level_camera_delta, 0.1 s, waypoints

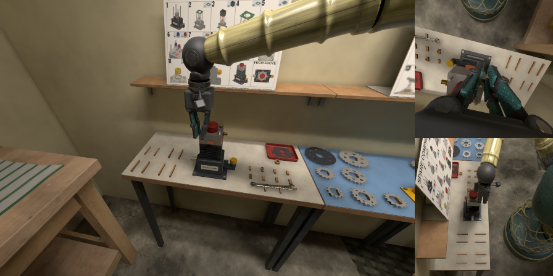R -24 289 456, -1 100 0, -97 -1 23, 13. Camera 509, 0 57 82, 100 0 0

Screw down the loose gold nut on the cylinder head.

R492500503499550500488
